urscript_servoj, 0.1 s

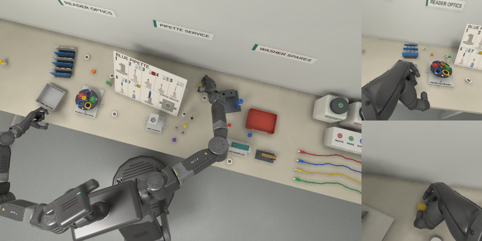R joints 61 79 -82 62 135 -21 1, 518 -617 14, 37 44 -82, 78 -62 2, 20, tips 17 22 106, 17 71 107, 6 44 74, -10 40 66, -21 39 60. L joints 62 63 -55 88 109 -51 14, 542 262 142, -13 -66 -74, -98 18 0, 28, tips 16 -17 106, 16 -77 108, 6 -44 74, -10 -40 66, -21 -40 59. Torso joints 254. Base. Camera 100 -350 1357, 17 -6 -98, -31 -95 0
servoj([1.0597, 1.3775, -1.4256, 1.0878, 2.3507, -0.3637, 0.0211]) # right
rq_move(202) # right
set_thumb([0.017, 0.022, 0.106]) # right
set_index([0.017, 0.071, 0.107]) # right
set_middle([0.006, 0.044, 0.074]) # right
set_ring([-0.010, 0.040, 0.066]) # right
set_little([-0.021, 0.039, 0.060]) # right
servoj([1.0874, 1.1021, -0.9651, 1.5430, 1.9045, -0.8933, 0.2436]) # left
rq_move(180) # left
set_thumb([0.016, -0.017, 0.106]) # left
set_index([0.016, -0.077, 0.108]) # left
set_middle([0.006, -0.044, 0.074]) # left
set_ring([-0.010, -0.040, 0.066]) # left
set_little([-0.021, -0.040, 0.059]) # left
set_torso([0.254])
set_base([0.000, 0.000, 0.0000])

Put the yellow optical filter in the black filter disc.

servoj([1.0221, 1.3571, -1.4039, 1.0637, 2.3924, -0.3543, -0.0255]) # right
rq_move(210) # right
set_thumb([0.017, 0.023, 0.106]) # right
set_index([0.017, 0.067, 0.107]) # right
set_index([0.017, -0.077, 0.108]) # left
set_little([-0.021, -0.040, 0.060]) # left
set_base([0.000, 0.000, 0.0001])
